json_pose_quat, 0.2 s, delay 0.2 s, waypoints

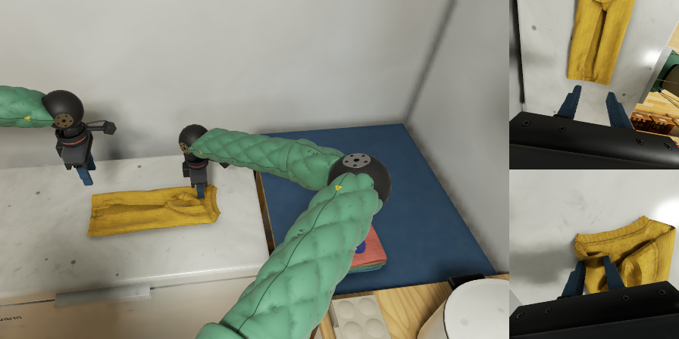R 839 -220 21, 0 0 -100, -99 -10 0, 32. L 753 53 193, -1 0 -100, -99 -11 1, 44. Camera 49 -334 945, 69 -5 -73, -4 -100 3
{"right": {"position": [0.839, -0.220, 0.021], "rotation": [0.000, 0.742, -0.671, -0.001], "gripper": 0.032}, "left": {"position": [0.753, 0.053, 0.193], "rotation": [0.004, 0.743, -0.669, 0.000], "gripper": 0.044}}

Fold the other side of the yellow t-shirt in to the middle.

{"right": {"rotation": [0.001, 0.743, -0.670, 0.000]}, "left": {"rotation": [0.002, 0.744, -0.668, -0.001]}}
